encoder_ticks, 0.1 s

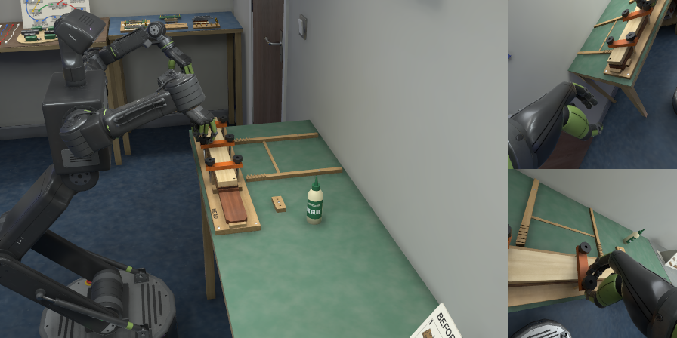R joints 112 8 -100 112 81 -101 132, 405 -2 101, 0 0 -100, 85 -53 0, 23, tips 11 28 124, 25 66 126, 6 66 125, -10 40 60, -21 40 54. L joints 144 98 -118 107 105 -82 -22, 369 438 151, 0 0 -100, -82 58 0, 37, tips 15 -21 124, 23 -73 125, 6 -73 125, -10 -40 66, -22 -39 60. Torso joints 339. Base. Camera 234 -1685 916, 17 86 -48, 98 -20 0
3323,2143,905,3322,2967,898,3551,23,11,28,124,25,66,126,6,66,125,-10,40,60,-21,40,54,3688,3167,702,3265,3243,1111,1797,37,15,-21,124,23,-73,125,6,-73,125,-10,-40,66,-22,-39,60,339,0,0,2048

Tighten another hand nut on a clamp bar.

3350,2108,876,3274,3037,887,3637,8,19,52,116,22,53,122,5,56,121,-10,41,57,-21,40,52,3688,3167,702,3266,3243,1111,1798,37,15,-21,124,23,-73,125,6,-73,125,-10,-40,66,-21,-39,60,339,0,0,2048
